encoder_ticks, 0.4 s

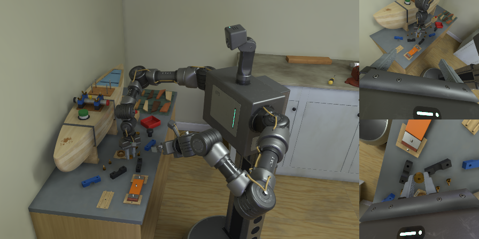R joints 79 50 -107 101 -66 -12 -138, 462 -365 122, 0 0 -100, 99 14 0, 25. L joints 78 43 -51 122 -65 18 -95, 457 86 488, 0 -82 -57, -100 1 -3, 110. Torso joints 803. Base. Camera 938 1053 1273, -41 -75 -52, -89 46 4
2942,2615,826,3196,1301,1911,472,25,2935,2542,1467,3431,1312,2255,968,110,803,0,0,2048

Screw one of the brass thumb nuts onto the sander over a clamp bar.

2911,2518,809,3221,1317,1864,334,14,2936,2541,1466,3431,1311,2254,969,110,803,0,0,2048
